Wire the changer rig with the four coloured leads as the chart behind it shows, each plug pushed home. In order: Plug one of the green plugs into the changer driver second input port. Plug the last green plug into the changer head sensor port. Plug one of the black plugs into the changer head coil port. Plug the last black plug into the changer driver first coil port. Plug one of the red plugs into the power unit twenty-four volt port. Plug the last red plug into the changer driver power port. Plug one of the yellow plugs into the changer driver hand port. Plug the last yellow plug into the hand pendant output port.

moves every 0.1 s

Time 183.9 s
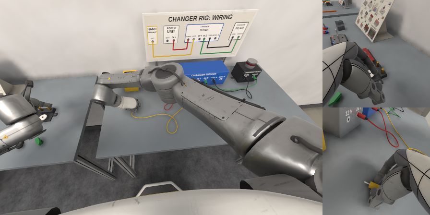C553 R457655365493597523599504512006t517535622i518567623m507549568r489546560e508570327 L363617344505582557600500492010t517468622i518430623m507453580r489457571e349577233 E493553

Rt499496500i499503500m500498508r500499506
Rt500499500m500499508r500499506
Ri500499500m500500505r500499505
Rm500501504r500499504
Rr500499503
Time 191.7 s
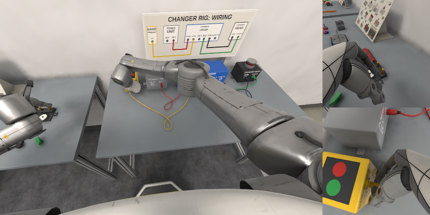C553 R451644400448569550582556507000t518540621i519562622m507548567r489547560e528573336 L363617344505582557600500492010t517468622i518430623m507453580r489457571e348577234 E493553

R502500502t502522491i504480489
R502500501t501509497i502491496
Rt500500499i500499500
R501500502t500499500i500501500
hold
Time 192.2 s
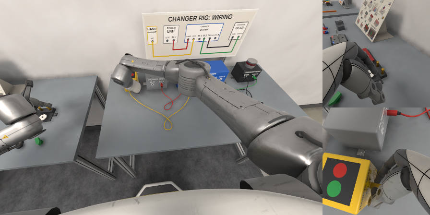C553 R451644400448569550582556507002t518538621i519564623m507548567r489547560e528572336 L363617344505582557600500492010t517468622i518430623m507453580r489457571e348577233 E493553

Rt500499500i500501500
Rt500498500i500502500
Rt499496500i499504500
hold
Rm500499503r500499503
Rt500498500i500501500m500498507r500499505
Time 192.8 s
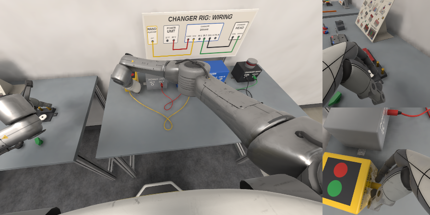C553 R451644400448569550582556507008t517534621i518568623m507548567r489547560e528572335 L363617344505582557600500492010t517468622i518430623m507453580r489457571e348577232 E493553

R502495496t500498501i500501501m500499509r500499506
R503488493i500501501m500499507r500499506
R508480488m500500506r500499505
R512475482i500501500r500498504e521489509
R521473477e531489510
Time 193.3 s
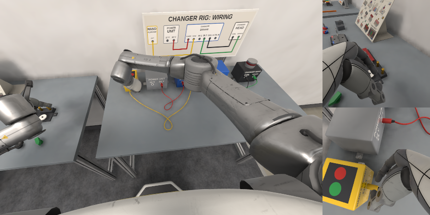C553 R454636395448569551582557507009t517532622i518569624m507546579r489544570e535569338 L363617344505582557600500492010t517468622i518430623m507453580r489457571e348577232 E493553

R529473473t500499500
R536476471t499496500i499504500
R541481471t499492500i499507500
R544487471t498490500i498510500
R545491472t499492500
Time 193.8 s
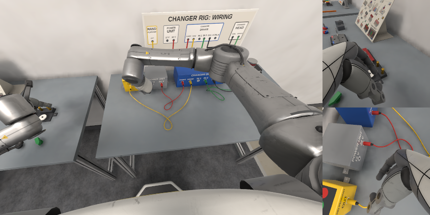C553 R472624381448568551582557508020t515525622i517577624m507547580r489543571e558563342 L363617344505582557600500492010t517468622i518430623m507453580r489457571e348577232 E493553

R541496475
R536499479
R528502484
R521505489
R512505494
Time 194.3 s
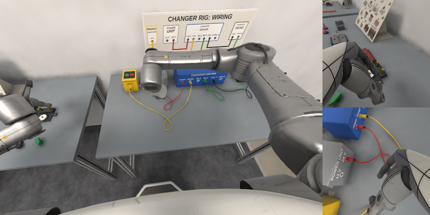C553 R489624371448569551582557508027t515521622i516581624m507547580r489543571e575561341 L362617344505582557600500492010t517468622i518430623m507453580r489457571e348577232 E493553

R505502497
hold
hold
hold
hold
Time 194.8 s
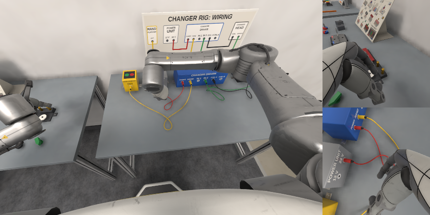C553 R490624370448569551582557507027t515521622i516581624m507547580r489543571e576561341 L362617344505582557600500492010t517468622i518430623m507453580r489457571e348577232 E493553

hold
R501501499
hold
hold
hold
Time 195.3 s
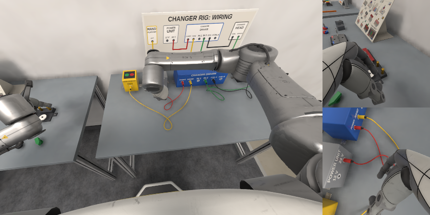C553 R490624370448569550582556507027t515521622i516581624m507547580r489543571e576562341 L362617344505582557600500492010t517468622i518430623m507453580r489457571e348577232 E493553

done
